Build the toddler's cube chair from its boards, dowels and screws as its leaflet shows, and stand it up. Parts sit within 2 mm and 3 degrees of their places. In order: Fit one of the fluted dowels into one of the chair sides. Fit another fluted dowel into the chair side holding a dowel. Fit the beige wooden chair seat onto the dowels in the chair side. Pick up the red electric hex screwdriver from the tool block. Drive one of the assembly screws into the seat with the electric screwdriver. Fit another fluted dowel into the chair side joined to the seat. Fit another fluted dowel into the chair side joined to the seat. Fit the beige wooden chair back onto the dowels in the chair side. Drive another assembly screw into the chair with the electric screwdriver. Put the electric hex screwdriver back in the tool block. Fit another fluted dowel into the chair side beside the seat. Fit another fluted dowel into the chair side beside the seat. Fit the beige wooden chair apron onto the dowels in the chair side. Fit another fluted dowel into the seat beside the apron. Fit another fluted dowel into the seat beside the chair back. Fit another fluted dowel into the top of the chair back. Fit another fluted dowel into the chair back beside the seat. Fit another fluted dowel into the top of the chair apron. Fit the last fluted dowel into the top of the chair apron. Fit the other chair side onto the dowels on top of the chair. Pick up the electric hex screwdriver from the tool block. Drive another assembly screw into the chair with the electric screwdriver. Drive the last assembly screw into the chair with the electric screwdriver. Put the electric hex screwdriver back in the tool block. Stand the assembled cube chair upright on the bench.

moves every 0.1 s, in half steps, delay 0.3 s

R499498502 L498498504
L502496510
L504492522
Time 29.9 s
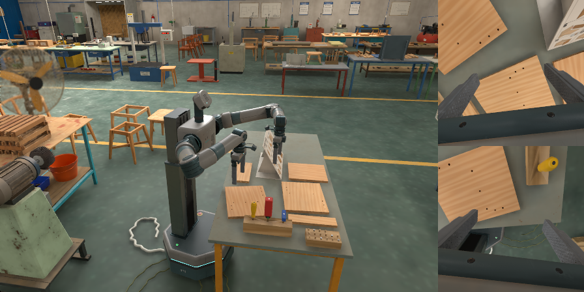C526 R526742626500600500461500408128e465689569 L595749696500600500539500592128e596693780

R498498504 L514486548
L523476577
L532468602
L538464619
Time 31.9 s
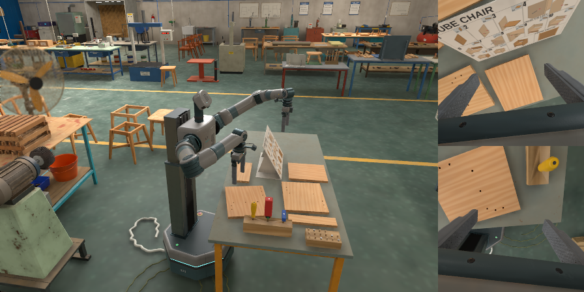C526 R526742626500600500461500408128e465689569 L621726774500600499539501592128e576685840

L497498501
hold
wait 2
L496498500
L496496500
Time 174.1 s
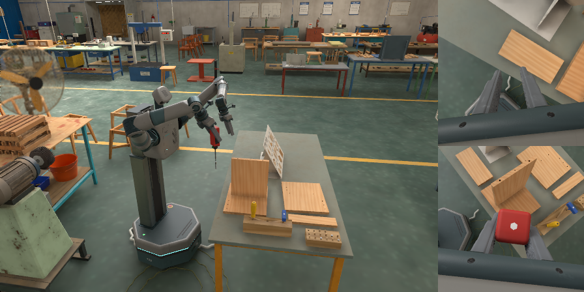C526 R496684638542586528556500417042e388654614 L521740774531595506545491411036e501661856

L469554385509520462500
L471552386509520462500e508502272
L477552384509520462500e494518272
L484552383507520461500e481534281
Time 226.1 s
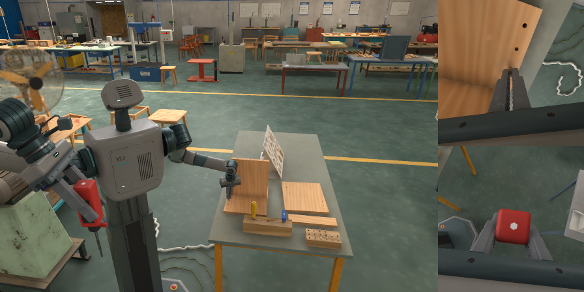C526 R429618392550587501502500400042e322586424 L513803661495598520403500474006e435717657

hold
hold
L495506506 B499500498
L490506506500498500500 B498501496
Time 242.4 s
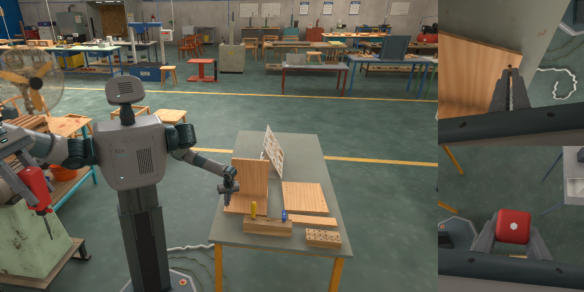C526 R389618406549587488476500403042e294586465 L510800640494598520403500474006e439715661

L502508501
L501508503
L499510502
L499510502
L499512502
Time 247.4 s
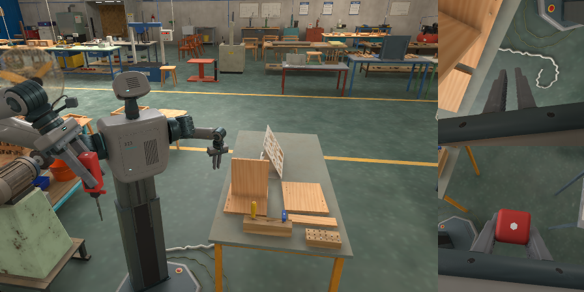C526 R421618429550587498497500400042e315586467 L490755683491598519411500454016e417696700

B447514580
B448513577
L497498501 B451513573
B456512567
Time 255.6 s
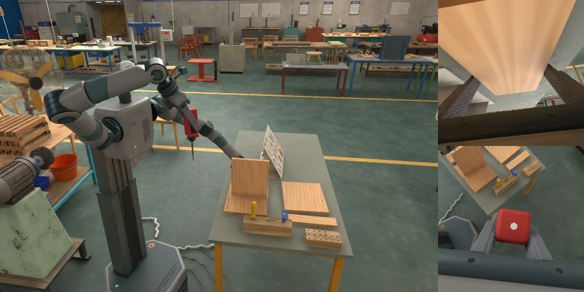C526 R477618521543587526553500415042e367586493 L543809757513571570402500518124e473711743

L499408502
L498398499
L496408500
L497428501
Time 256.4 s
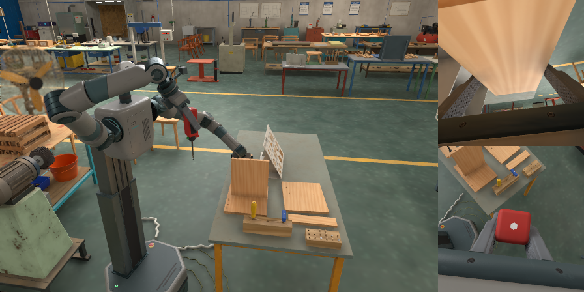C526 R477618521543587526553500415042e367586493 L543788757513571569402500518124e473700753

hold
B500499501
B500494506
B500484515
B501472526
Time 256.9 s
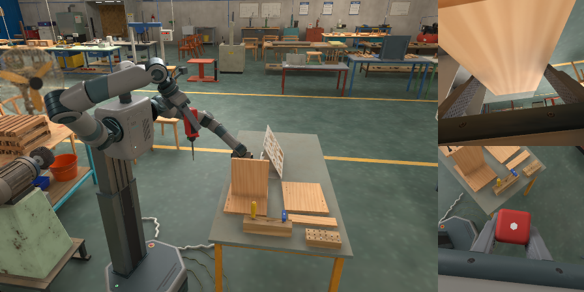C526 R477618521542587526553500415042e367586493 L543786757512571569402500518124e473698754

B501461536
B502451544
B503443551
B503438557
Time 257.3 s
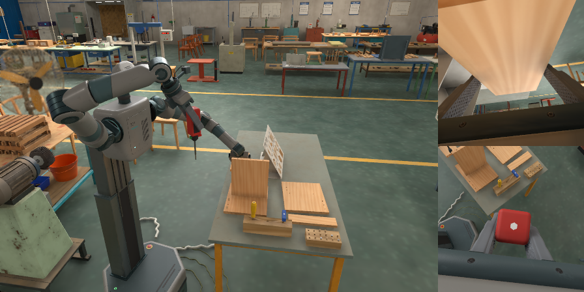C526 R480618521541587528556500417042e371587488 L536787760509571570401500513124e466698753

B503435561
B504433563
B505433563
B504436560
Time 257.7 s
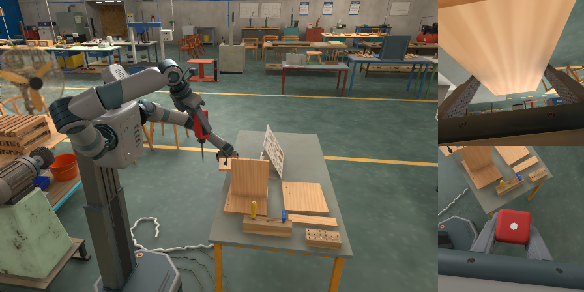C526 R488618516537586534568500426042e385587469 L509786761499571571400500499124e441698745

B503441555
B502448548
B502456540
B501466531
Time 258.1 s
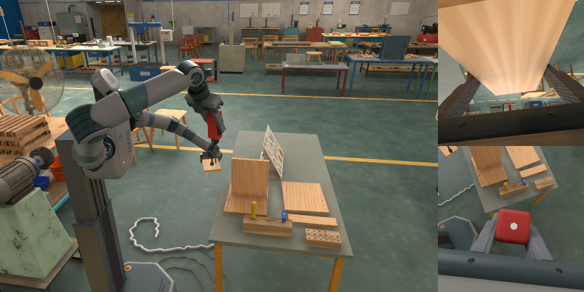C526 R500618514530587540580500440042e408586449 L476786759486571569402500481124e412698731

B501478521
L498500504 B500490510
hold
hold
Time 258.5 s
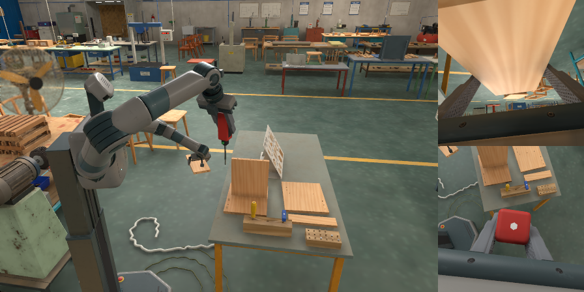C526 R508618513525586544587500450042e424586438 L454786753478571567405500469124e394698718

hold
hold
hold
hold
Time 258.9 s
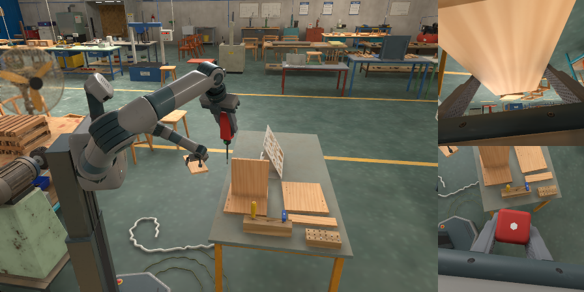C526 R509618514524587544588500452042e427586437 L451787753477571567406500467124e392698716

hold
hold
hold
L499492488497498496500
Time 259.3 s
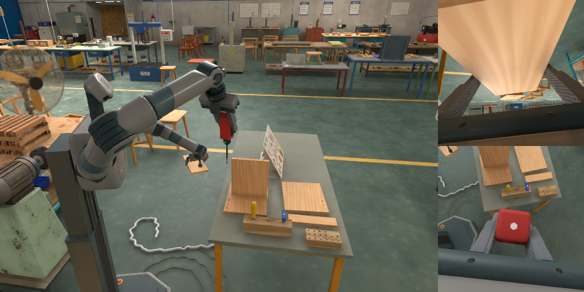C526 R509618514524587544588500452042e427586437 L451786753477571567406500467124e392698716

L504490475493494492500
L511484449486488484500
L518478426480484474500
L525472400473478466500
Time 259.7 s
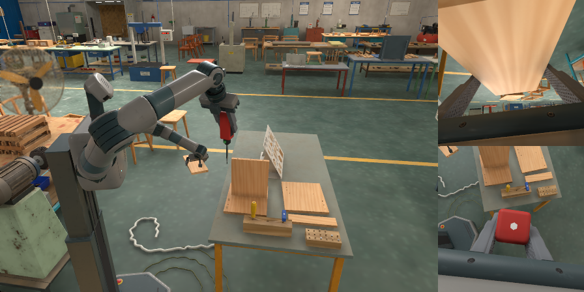C526 R509618514524587544588500452042e427586436 L451786753477571566406500467124e392698716

L530466381466472457500
L535462367461468453500
L538458362458468451500
L541458359458468451500
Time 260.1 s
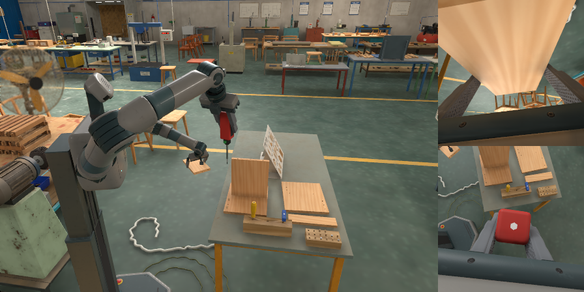C526 R509618514524587544588500452042e427586437 L454784742482581556409508459124e389696718

L543456360458468451500
L553458363460468452500
L565456369460470455500
L578460376463472458500
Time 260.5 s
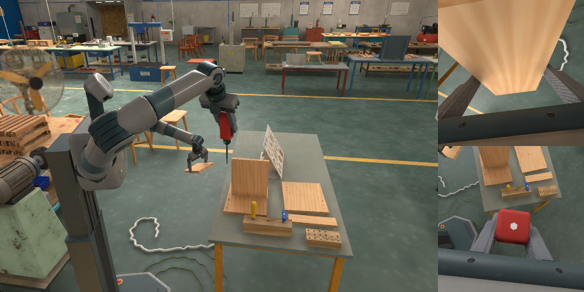C526 R509618514524587544588500452042e427586437 L461778719499594533423520439124e383692721

L587460381467474460500
L591460385468476461500
L593460386468476461500
L594458389468476461500
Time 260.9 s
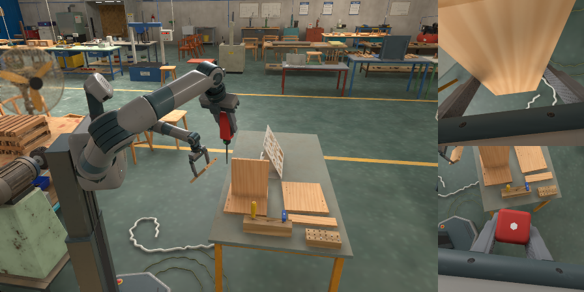C526 R509618514524587544588500452042e427586437 L471772697520597512442522422124e380693721

L591458390468476461500
L591458390468476461500
L590458391468476461500
L587462397469478464500
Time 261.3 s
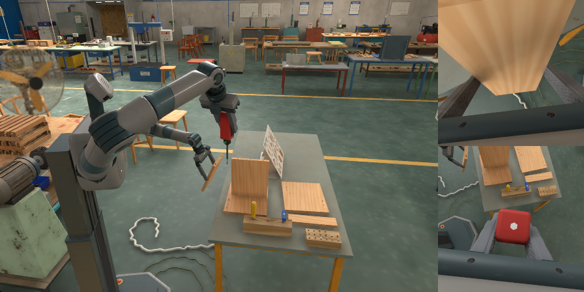C526 R509618514524587544588500452042e427586437 L487766678541591499459517410124e383701717

L578472405473480466500
L556502432481484476500
L533532458488490485500
L513544484
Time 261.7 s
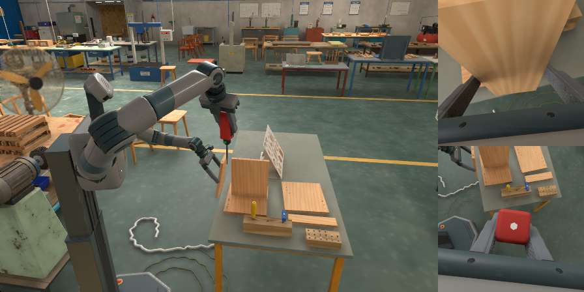C526 R509618514524587544588500452042e427586437 L503760659560579490475507403124e388714708

L501542494
L496524500
L496510500
L496500500501500498500
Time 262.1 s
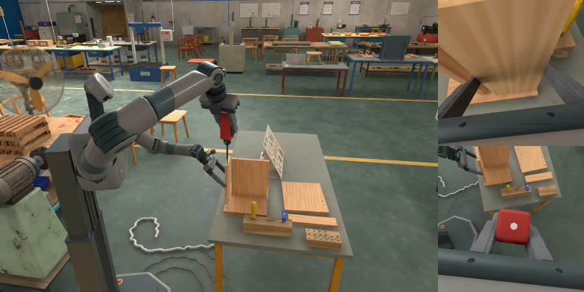C526 R509618514524587544588500452042e427586437 L511763650569571488483500402124e389724699

hold
hold
hold
L500502500
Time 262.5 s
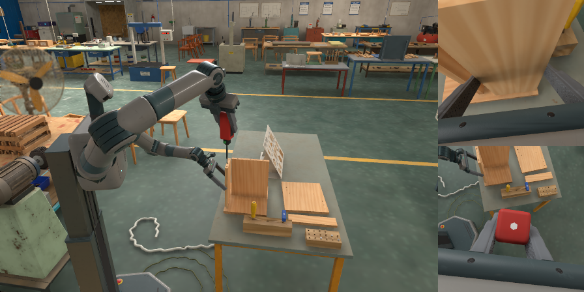C526 R509618514524587544588500452042e427586437 L511767650569571488483500402124e388725698

L503508499499500497500
L503514499
L498516499
L497516501
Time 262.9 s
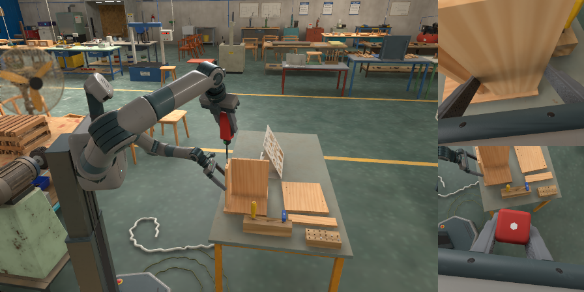C526 R509618514524587544588500452042e427586437 L511768650569571488483500402124e388725697

L497516501
L498522499
L498526499
L498530499
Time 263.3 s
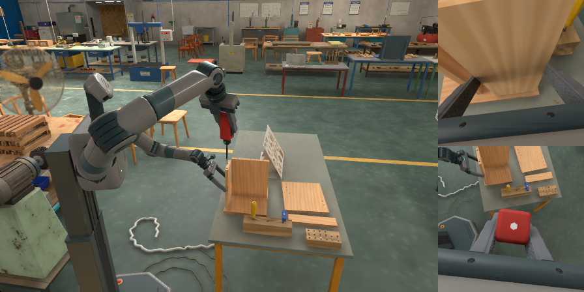C526 R509618514524587544588500452042e427586437 L511770650570570488483500401125e388727696

L496532500
hold
hold
hold
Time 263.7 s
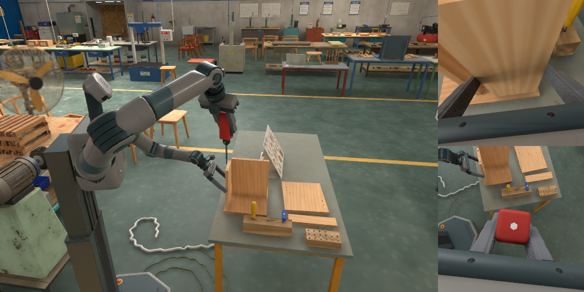C526 R508618514524586544588500452042e427586437 L511771650571569488483500402125e387727696

L496520500
L496514500
L496506500
L496502500501500507510
L496500500
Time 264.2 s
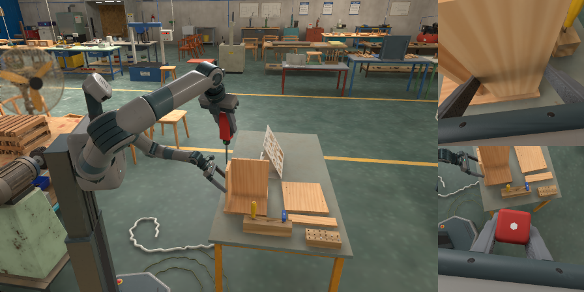C526 R509618514524586544588500452042e427586437 L511771650572568488483500402124e386728695

L496498500
L486490502
L471482503
L448466509
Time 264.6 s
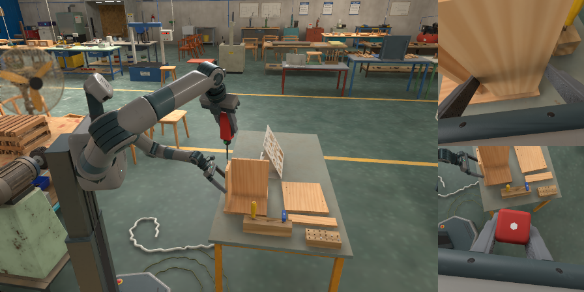C526 R509618514524587544588500452042e427586437 L512772650571570488483500401128e387728696

L431448512500500500460e456468542
L435420512500500500460e466458548
L453396507500500500460e489450546
L478376504500500500460
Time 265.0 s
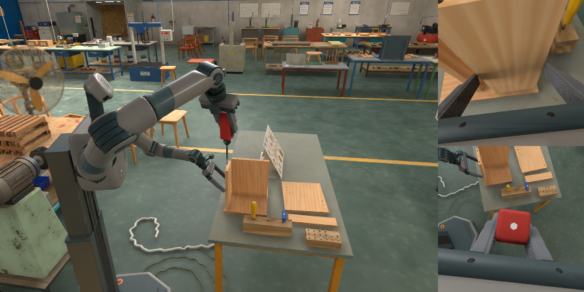C526 R509618514524586544588500452042e427586437 L508769650570570488483500402128e385726698

L490368502500500500460
L498364499502504501460
L501368498504510500460
L505396496512530502484
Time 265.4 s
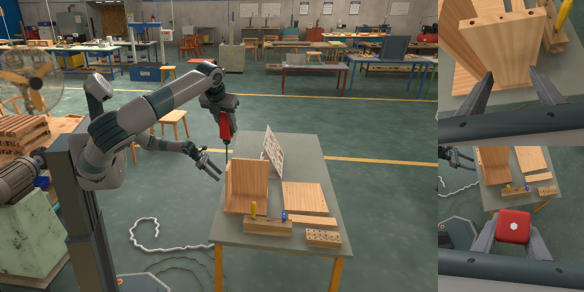C526 R509618514524587544588500452042e427586437 L499753652570570488483500401055e381718706

L506428492520550501500
L511464492526564502500
L512484490529570504500
L512496490529572504500
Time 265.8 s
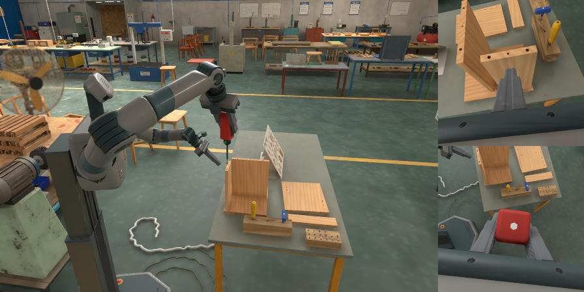C526 R509618514524587544588500452042e427586437 L499732652569571486477503403000e388709711

L511498492529572504500
L509500491530572502500
L508500493530572502500
L508502493532572503500
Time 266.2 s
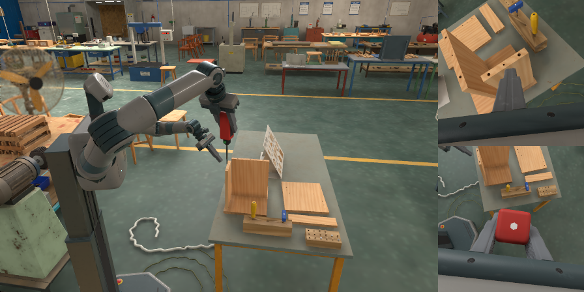C526 R509618514524587544588500452042e427586437 L502728650559576473442517421000e394699715

L509500496532572503500
L509502496532572503500
L508500497532572503500
L508500497531572505500
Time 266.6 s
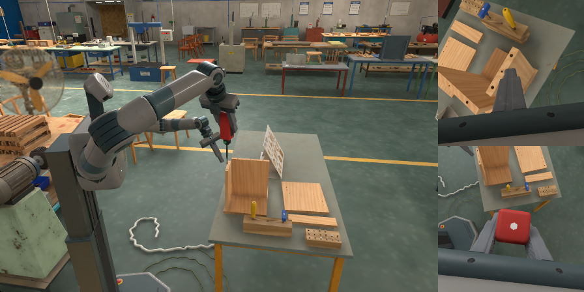C526 R509618514524587544588500452042e427586436 L504728649545582465415527456000e402693714

L508500497532572503500
L508500497532572503500
L509500500532572503500
L510500503532572503500
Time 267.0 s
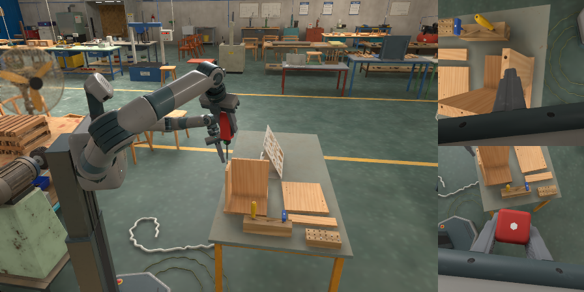C526 R509618514524587544588500452042e427586436 L506729649528590466405530501000e414690710

L512500504532572503500
L512500504532572503500
L512498504532572503500
L511498506529568504500
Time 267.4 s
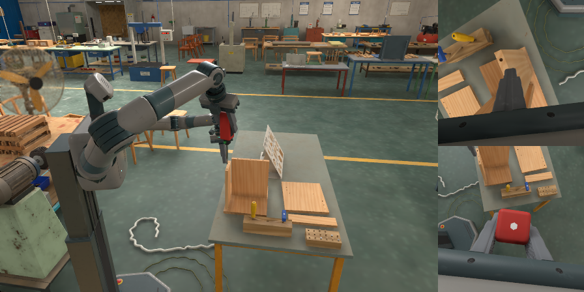C526 R509618514524587544588500452042e427586436 L508729649513596474414524546000e425685704

L511498506528562503500
L509498505521548502500
L505496503515532501500
L501498503509518500500
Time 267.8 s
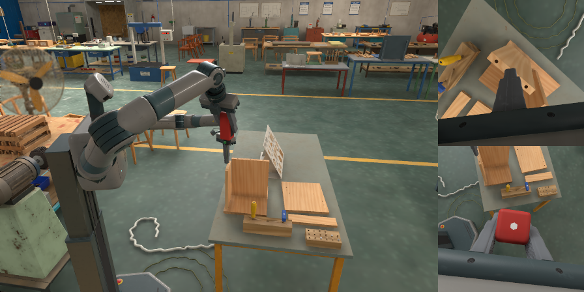C526 R509618514524587544588500452042e427586436 L510730649503599489441510580000e435680697

hold
hold
L497498501
hold
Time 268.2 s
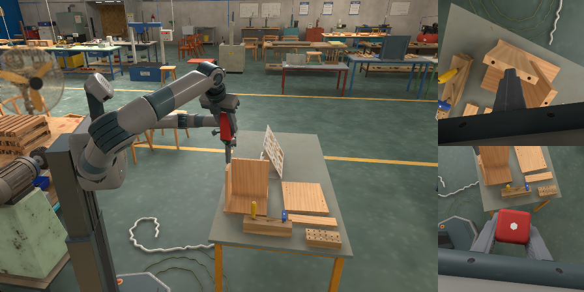C526 R509618514524587544588500452042e427586436 L512729650500600499461501592000e440677694

hold
L497510501
L497524501
L497538501499498502500
L497542501
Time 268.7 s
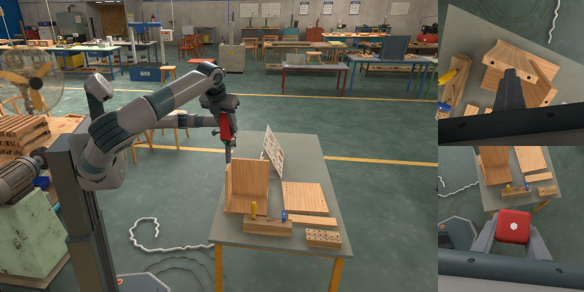C526 R509618514524587544588500452042e427586436 L512730650500600500463500593000e440677694

L497544501
L496546500
L495562502
L496574503
